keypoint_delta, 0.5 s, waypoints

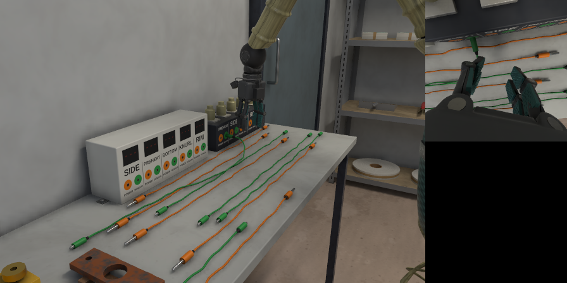R 128 340 1219, -1 100 2, 85 0 53, 56. Camera 433, 0 32 95, 100 1 0

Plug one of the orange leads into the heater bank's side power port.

R568500524493499549516499453
